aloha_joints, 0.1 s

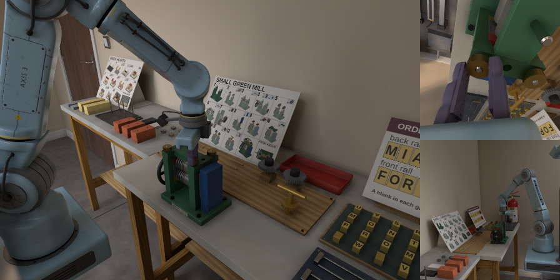R joints 36 14 8 118 -17 56 16, 412 -195 1032, 0 1 -100, 85 53 1, 23. Torso joints 518. Base. Camera 0 -670 1369, 64 64 -42, 71 -71 -1
[0.627, 0.249, 0.136, 2.061, -0.290, 0.975, 0.279, 0.33, 0.518, 0.000, 0.000, 0.000]

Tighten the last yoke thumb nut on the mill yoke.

[0.597, 0.257, 0.093, 2.046, -0.276, 0.990, 0.720, 0.21, 0.519, 0.000, 0.000, 0.000]
